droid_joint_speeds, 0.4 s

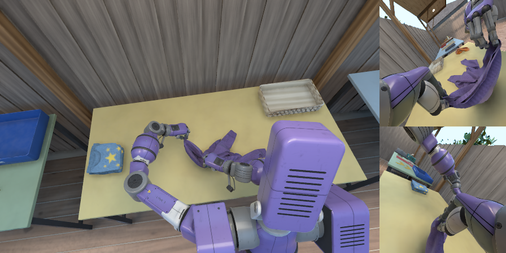R joints 61 16 -72 129 9 -71 40, 359 156 965, 25 30 -92, 59 71 39, 0, tips 14 40 124, 22 50 126, 2 49 125, -12 47 121. L joints 93 56 -83 71 -43 61 96, 541 237 939, 7 -27 -96, -20 94 -28, 0, tips 15 -32 123, 21 -46 124, 5 -44 124, -13 -47 122. Torso joints 457. Base. Camera 37 216 1943, 49 0 -87, -11 -99 -6

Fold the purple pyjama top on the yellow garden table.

[0.13, 0.31, 0.22, 0.25, 0.28, 0.08, -0.02, 1.00, 0.000, 0.000, 0.000, 0.000, 0.000, 0.000, 0.000, 0.000, 0.000, 0.000, 0.000, 0.000, 0.05, 0.12, 0.13, 0.21, 0.15, -0.13, 0.17, 1.00, 0.000, 0.000, 0.000, 0.000, 0.000, 0.000, 0.000, 0.000, 0.000, 0.000, 0.000, 0.000, 0.002, 0.000, 0.000, 0.000]
